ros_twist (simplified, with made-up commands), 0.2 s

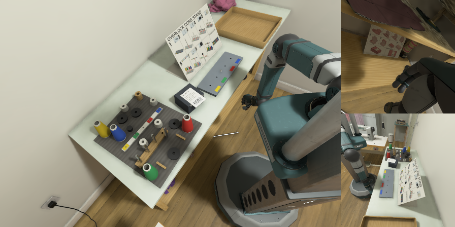R 483 28 542, 0 0 -100, 100 3 0, 32, tips 15 23 125, 21 70 126, 4 70 126. Base. Camera -231 465 1636, 55 7 -83, -5 -99 -11

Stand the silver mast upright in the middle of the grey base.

twist: {linear: {x: 0.000, y: 0.000, z: -0.022}, angular: {x: 0.00, y: 0.00, z: 0.00}}
gripper: {position: 0.032}
thumb: {thumb_x: 0.000, thumb_y: 0.000, thumb_z: 0.000}
index: {index_x: 0.000, index_y: 0.000, index_z: 0.000}
middle: {middle_x: 0.000, middle_y: 0.000, middle_z: 0.000}
cmd_vel: {linear: {x: 0.000, y: 0.000}, angular: {z: 0.00}}
